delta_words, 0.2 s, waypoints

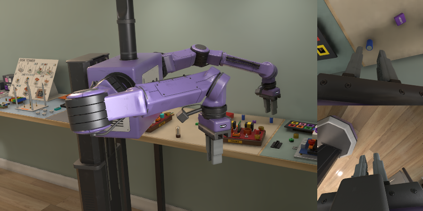R 132 416 894, 0 100 0, 35 0 -94, 16. L 530 538 1665, 13 99 7, -49 0 87, 31. Base. Camera 600, -1 28 96, 100 5 0

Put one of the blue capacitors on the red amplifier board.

R left 1 tipaway 0 L right 2 down 38 near 2 B500500500
